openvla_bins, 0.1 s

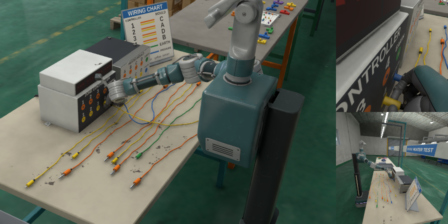R -270 -28 2015, -51 59 63, 40 -48 78, 0, tips 16 37 105, 18 58 108, 6 45 62, -10 43 56, -22 42 51. Base. Camera 1948, 7 -85 -53

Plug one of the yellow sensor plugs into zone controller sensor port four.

129 128 128 128 128 128 1 127 123 131 127 134 131 128 128 128 128 128 128 128 128 128 128 128 128
